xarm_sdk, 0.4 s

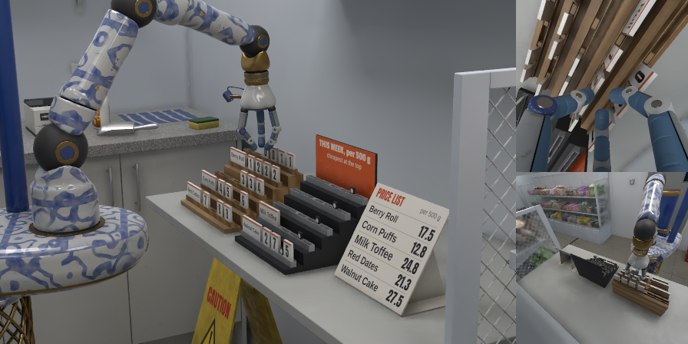R 522 200 178, 5 2 -100, 96 28 5, 22, tips 0 -19 147, 16 9 146, -16 9 147. Base. Camera 193 -1664 571, 16 96 -24, 98 -17 -2
arm.set_servo_cartesian([521.7, 200.4, 178.4, 177.1, -0.3, 106.2])
arm.set_gripper_position(129)
arm.move_thumb(0.0, -19.0, 146.6)
arm.move_index(16.0, 9.3, 146.4)
arm.move_middle(-16.4, 9.4, 146.7)
base.move(0.0, 0.0, 0.0)

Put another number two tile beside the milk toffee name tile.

arm.set_servo_cartesian([520.5, 200.4, 148.7, 177.1, -0.3, 106.2])
arm.set_gripper_position(93)
arm.move_thumb(0.0, -15.0, 146.6)
arm.move_index(13.0, 7.8, 146.4)
arm.move_middle(-12.9, 7.9, 146.7)
